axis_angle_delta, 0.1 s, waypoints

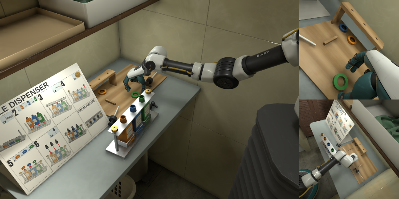R 579 -492 47, 0 0 -100, 98 -19 0, 54, tips 14 12 125, 24 81 125, 7 81 125, -10 40 66, -22 39 60. Base. Camera 431 510 808, 6 -77 -63, -100 -8 0

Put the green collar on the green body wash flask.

position: 0.2 0.0 -1.6; rotation: -0.32 0.92 -0.23 0.4; gripper: 5.4; thumb: 0.0 -0.1 0.0; index: 0.0 0.1 0.0; middle: -0.1 0.0 0.0; ring: 0.0 0.0 -0.1; little: 0.0 0.0 0.0
base: 0.0 0.0 0.0
